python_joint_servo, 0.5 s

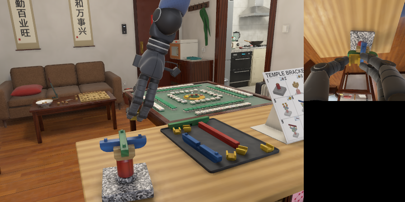R joints 112 6 -109 104 -48 7 21, 675 278 226, 10 36 -93, -99 15 -5, 27, tips 0 -25 176, 15 24 178, -15 25 178. Torso joints 691. Base. Camera 61 411 430, 92 -28 -27, -30 -95 -4
arm.servo_j([1.961, 0.097, -1.910, 1.819, -0.835, 0.130, 0.360])
arm.gripper.move(0.027)
arm.move_thumb(0.000, -0.025, 0.176)
arm.move_index(0.015, 0.024, 0.178)
arm.move_middle(-0.015, 0.025, 0.178)
torso.move(0.691)
base.move(0.000, 0.000, 0.000)

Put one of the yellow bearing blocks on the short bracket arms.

arm.servo_j([1.942, -0.087, -1.897, 1.622, -0.890, 0.281, 0.356])
arm.gripper.move(0.013)
arm.move_thumb(0.000, -0.015, 0.173)
arm.move_index(0.015, 0.015, 0.176)
arm.move_middle(-0.015, 0.017, 0.176)
